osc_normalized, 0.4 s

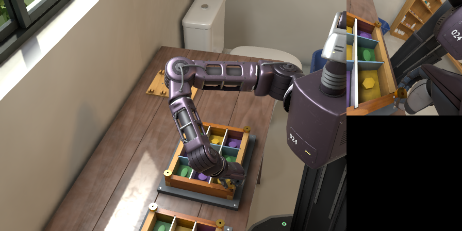R 303 -75 90, 0 1 -100, -100 8 0, 18, tips 13 24 104, 20 53 105, 6 55 105, -8 35 48, -18 35 43. Base. Camera 737 564 1076, -28 -69 -67, -89 44 -7

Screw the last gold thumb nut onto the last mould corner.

[0.006, -0.015, -0.063, 0.001, 0.001, -0.014, 0.93, 0.000, 0.000, 0.000, 0.000, 0.000, 0.000, 0.000, 0.000, 0.000, 0.000, 0.000, 0.000, 0.000, 0.000, 0.000, 0.000, 0.000, 0.000]
